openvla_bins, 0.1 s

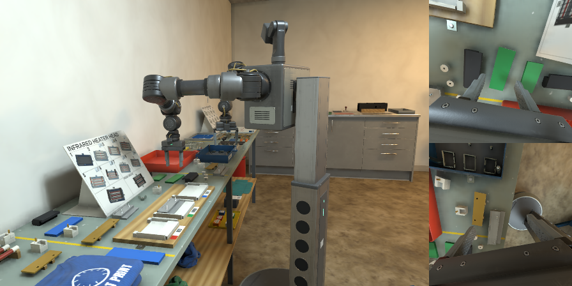R 65 -2 1701, 2 98 19, 99 -5 12, 110. L -203 107 1510, 3 98 18, -96 -3 29, 62. Base. Camera 461, -2 -98 -18

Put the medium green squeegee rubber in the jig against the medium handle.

128 128 128 128 128 128 255 128 132 129 128 130 128 145 128 128 128
